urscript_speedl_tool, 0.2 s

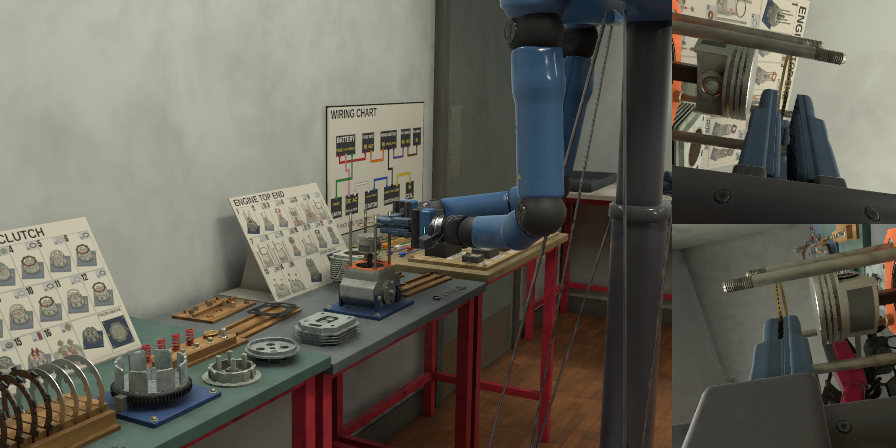R 114 354 2131, -70 0 -72, 0 100 -1, 2. L 125 354 2087, -91 0 41, 0 -100 0, 12. Base. Camera 1349, 0 17 99, 100 0 0

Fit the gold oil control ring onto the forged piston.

speedl(in_tool([0.000, 0.000, 0.000, 0.00, 0.00, 0.00]), a=5) # right
rq_move(255) # right
speedl(in_tool([0.000, -0.001, 0.011, 0.00, 0.00, 0.00]), a=5) # left
rq_move(223) # left
set_base([0.000, 0.000, 0.00])
